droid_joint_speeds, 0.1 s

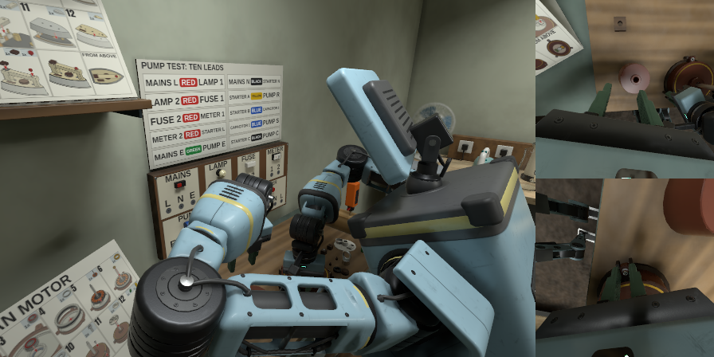R joints 132 -3 -109 104 -80 69 -18, 356 79 61, 0 -1 -100, 86 50 -1, 16. L joints 148 63 -102 130 -81 84 52, 422 252 220, 24 -7 -97, -26 -97 0, 45. Torso joints 397. Base. Camera -31 664 651, 63 -70 -33, -74 -67 1

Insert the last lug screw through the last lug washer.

[0.04, 0.01, 0.05, 0.01, 0.04, 0.04, -0.01, 0.79, 0.00, 0.00, 0.00, 0.00, 0.00, 0.00, 0.00, 0.59, 0.000, 0.000, 0.000, 0.00]
